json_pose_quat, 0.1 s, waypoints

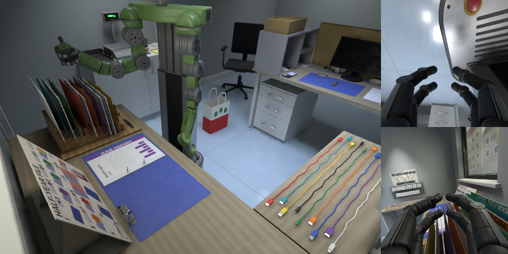R 531 -192 1223, 47 88 8, 88 -46 -12, 5, tips 18 -11 146, 18 10 146, -18 10 146, -18 -11 147. L 42 225 405, -33 11 -94, -26 -97 -2, 29, tips 18 23 146, 18 -22 147, -18 -22 147, -18 22 147. Base. Camera 1228 860 1576, -73 -41 -55, -49 87 1
{"right": {"position": [0.531, -0.192, 1.223], "rotation": [0.417, -0.602, -0.313, -0.604], "gripper": 0.005, "thumb": [0.018, -0.011, 0.146], "index": [0.018, 0.010, 0.146], "middle": [-0.018, 0.010, 0.146], "ring": [-0.018, -0.011, 0.147]}, "left": {"position": [0.042, 0.225, 0.405], "rotation": [0.032, -0.976, 0.125, 0.175], "gripper": 0.029, "thumb": [0.018, 0.023, 0.146], "index": [0.018, -0.022, 0.147], "middle": [-0.018, -0.022, 0.147], "ring": [-0.018, 0.022, 0.147]}, "base": [0.000, 0.000, 0.000]}

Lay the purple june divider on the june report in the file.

{"right": {"position": [0.516, -0.238, 1.201], "rotation": [0.417, -0.601, -0.319, -0.602], "gripper": 0.006, "thumb": [0.018, -0.010, 0.147], "index": [0.018, 0.011, 0.146], "middle": [-0.018, 0.011, 0.146]}, "left": {"position": [0.042, 0.226, 0.404], "rotation": [0.035, -0.975, 0.129, 0.177], "thumb": [0.018, 0.023, 0.147], "index": [0.018, -0.023, 0.147], "middle": [-0.018, -0.023, 0.147], "ring": [-0.018, 0.023, 0.147]}, "base": [0.000, -0.001, 0.001]}
